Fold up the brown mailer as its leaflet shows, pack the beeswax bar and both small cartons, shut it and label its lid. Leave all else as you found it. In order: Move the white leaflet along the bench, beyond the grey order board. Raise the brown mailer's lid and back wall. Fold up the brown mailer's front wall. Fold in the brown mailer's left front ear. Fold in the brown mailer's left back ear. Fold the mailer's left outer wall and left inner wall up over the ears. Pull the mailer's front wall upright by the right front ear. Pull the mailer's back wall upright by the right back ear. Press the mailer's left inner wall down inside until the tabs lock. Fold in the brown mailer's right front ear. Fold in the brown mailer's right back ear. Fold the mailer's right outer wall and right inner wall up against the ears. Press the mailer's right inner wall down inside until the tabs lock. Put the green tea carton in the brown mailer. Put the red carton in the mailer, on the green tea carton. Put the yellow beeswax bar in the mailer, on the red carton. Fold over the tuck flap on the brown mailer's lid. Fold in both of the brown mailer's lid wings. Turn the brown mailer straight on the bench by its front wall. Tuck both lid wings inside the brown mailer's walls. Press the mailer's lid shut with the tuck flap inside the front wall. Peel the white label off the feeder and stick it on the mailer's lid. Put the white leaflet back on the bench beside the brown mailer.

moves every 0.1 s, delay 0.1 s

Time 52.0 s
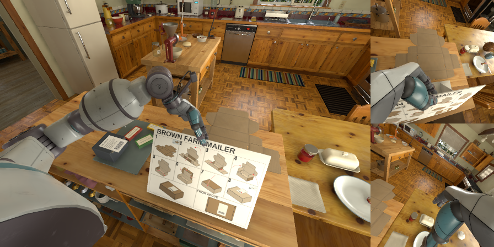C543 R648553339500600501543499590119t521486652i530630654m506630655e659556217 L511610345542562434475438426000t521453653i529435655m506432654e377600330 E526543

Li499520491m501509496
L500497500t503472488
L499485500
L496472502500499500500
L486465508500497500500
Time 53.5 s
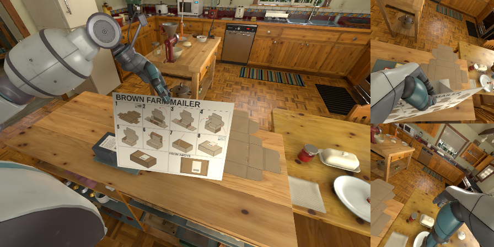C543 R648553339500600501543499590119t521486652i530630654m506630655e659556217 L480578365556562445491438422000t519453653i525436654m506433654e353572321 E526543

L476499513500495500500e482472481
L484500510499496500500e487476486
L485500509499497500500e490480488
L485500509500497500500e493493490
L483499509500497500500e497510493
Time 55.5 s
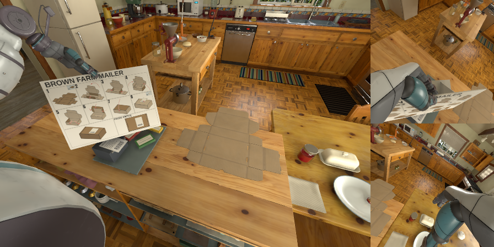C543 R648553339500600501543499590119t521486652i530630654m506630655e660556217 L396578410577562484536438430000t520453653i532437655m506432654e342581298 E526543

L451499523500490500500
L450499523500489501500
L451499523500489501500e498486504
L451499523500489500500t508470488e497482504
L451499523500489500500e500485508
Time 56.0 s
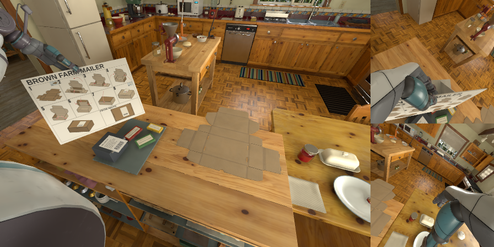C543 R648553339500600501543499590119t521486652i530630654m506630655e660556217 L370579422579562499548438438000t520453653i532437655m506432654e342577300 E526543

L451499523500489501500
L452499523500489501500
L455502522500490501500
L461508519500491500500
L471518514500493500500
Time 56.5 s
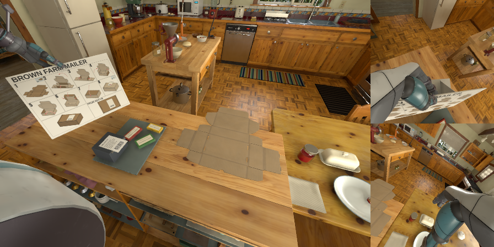C543 R648553339501600501543499590119t521486652i530630654m506630655e660556217 L344580434578562512558437448000t521453653i532437655m506432654e341565304 E526543

L481528509501495501500
L491537505
L497543502500498500500e502521496
L500542501t509470487i497517492e502519495
L500537500e503519496
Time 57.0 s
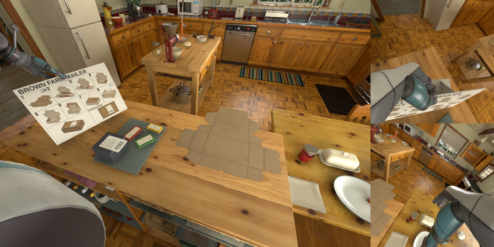C543 R648553339500600501543499590119t521486652i530630654m506630655e660556217 L337598437577562517561438451000t521453653i532437655m506432654e342568305 E526543

L500529500e503515498
L501521500e502510498
L501510500e501505499
Le500501499
hold
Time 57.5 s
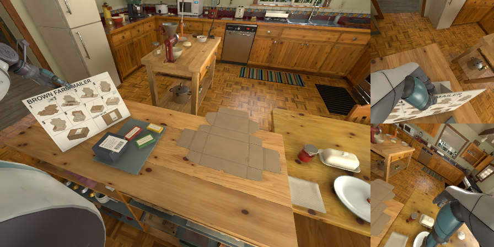C543 R648553339501600501543499590119t521486652i530630654m506630655e660556217 L338609437577562517561438451000t521453653i530437655m506433654e343575304 E526543

hold
L500500500t508475490i498515493m500508497
Lt504489497i499507498m500503499
Lt500501500i501500500m501500500
Li501500500m500499500
Li501499500
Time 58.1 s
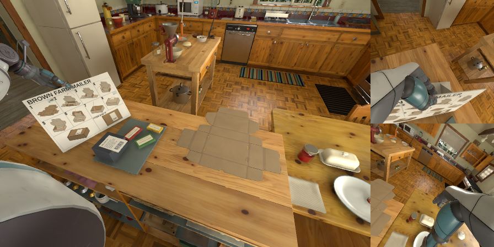C543 R648553339500600501543499590119t521486652i530630654m506630655e660556217 L337609437577562517561438451000t520454654i530436655m506432655e343574304 E526543

Lt501500500m500499500
Lt501501499i500498499m500498499
Lt501506500i500493499m500494500
Lt501509500i500485499m500489500
Lt500510500i500479499m500489500
Lt500510500i499483499m500488500
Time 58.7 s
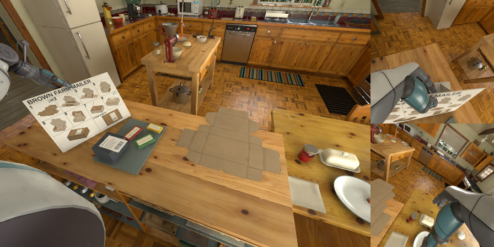C543 R648553339500600501543499590119t521486652i530630654m506630655e659556217 L337609437577562517561438451009t521458653i531430654m506427654e343574304 E526543

Lt500507500i499493500m500493500
Li500500501m500497500
hold
hold
Li500501500
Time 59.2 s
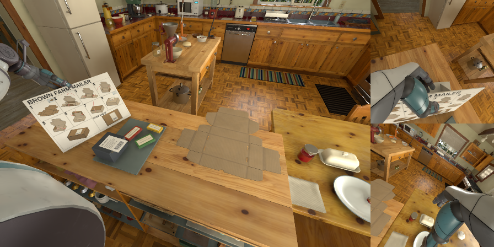C543 R648553339500600501543499590119t521486652i530630654m506630655e659556217 L337609437577562517561438451036t521470653i530414655m506414654e343574304 E526543

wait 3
L497492503
L492482507
L489475510
L489475510
L490478509
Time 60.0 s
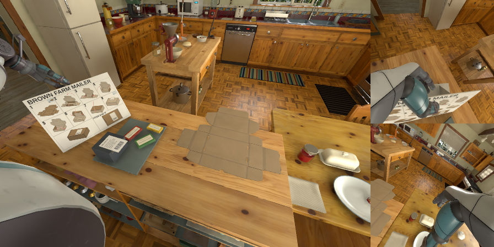C543 R648553339501600501543499590119t521486652i530630654m506630655e660556217 L335603440577562517561438451036t521470653i530414655m506414654e344569307 E526543

L491482507e503480509
L492485505
L494488504
L497494503
L500499501
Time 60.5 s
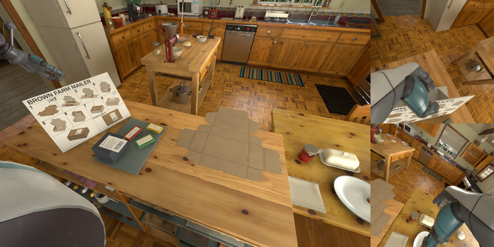C543 R648553339501600501543499590119t521486652i530630654m506630655e659556217 L330594443577562517561438451036t521470653i530414655m506414654e345560313 E526543

hold
hold
E493499
E473497
E447495
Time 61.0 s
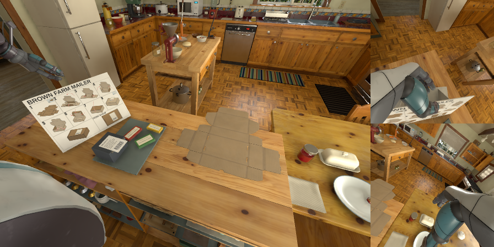C543 R648553339500600501543499590119t521486652i530630654m506630655e659556217 L330593443577562517561438451036t521470653i530414655m506414654e346560313 E526543

E432494
E439494
hold
hold
hold
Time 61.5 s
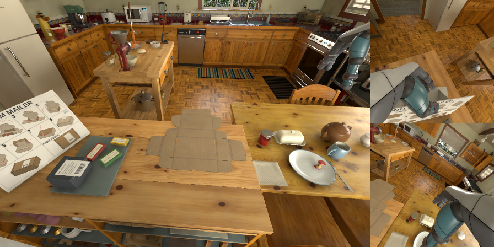C541 R613554376500600501516499599119t521486652i530630654m506630655e657557262 L279594389569562538572438470036t521470653i530414655m506414654e329561269 E510541

hold
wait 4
R499500500500500501500
R497502500500500502500
R494503500500500504500
R491504500499500505500
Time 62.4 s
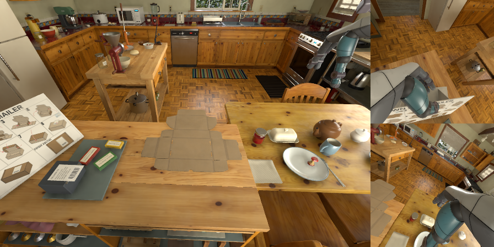C541 R609554378499600501514499599119t521486652i530630654m506630655e657557266 L275594384568562539573438471036t521470653i530414655m506414654e328561265 E509541

R488505501499500507500
R485507501499501509500
R483508500498501511500e500503498
R481507499498501513500
R479507499498501514500
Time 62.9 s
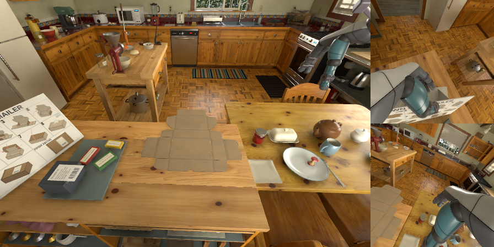C541 R601557378485599499515503599119t521486652i530630654m506630655e656559266 L275594384568562539573438471036t521470653i530414655m506414654e328561265 E509541

R476509499496502516500
R474507499495502518500e499508500
R472505498495503520500e500507498
R470504496494503521500e500509498
R469503495493504523500e499512498
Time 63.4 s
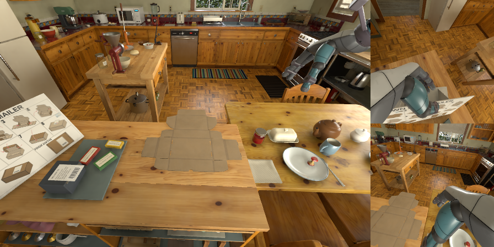C541 R587560377456590493515515598119t521486652i530630654m506630655e656563266 L275594385568562539573438471036t521470653i530414655m506414654e328561265 E509541

R469500495492504524500e498512498
R470498495490505526500e498513498
R470496495488505527500e498514498
R471494495486506528500e498515498
R473489495484506529500e498514497
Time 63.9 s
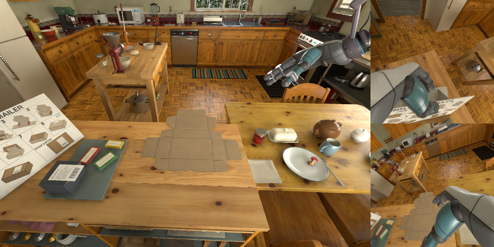C541 R570559374422561485511537592119t521486652i530630654m506630655e655570265 L275594385568562539573438471036t521470653i530414655m506414654e328561266 E509541

R476487495482507531500e498515496
R480485497480507532500e498516495
R484484498478507532500e497517495
R489482500476506533500e497518494
R494481502474506534500e497518493
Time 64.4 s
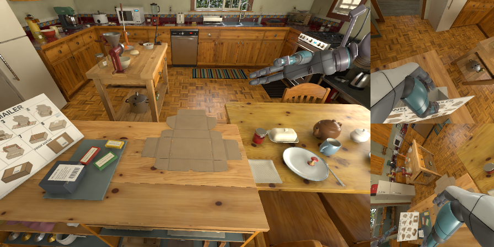C541 R557550372402512484495565576119t521486652i530630654m506630654e654577263 L275594384568562539573438471036t521470653i530414655m506414654e328561265 E509541

R499483505471506534500e497519493
R504482508470505535500e497519493
R510486511468504536500e496519492
R516489514466503536500
R521492516465501536500
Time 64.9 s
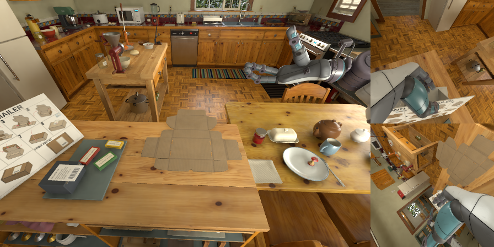C541 R557538375414449505455580539119t521486652i530630654m506630654e652586259 L275594384568562539573438471036t521470653i530414655m506414654e328561265 E509541

R525499518463500537500
R528504520463499538500
R531509521463498538500
R533513522464498538500e496516488
R534512522466499538500e498513489
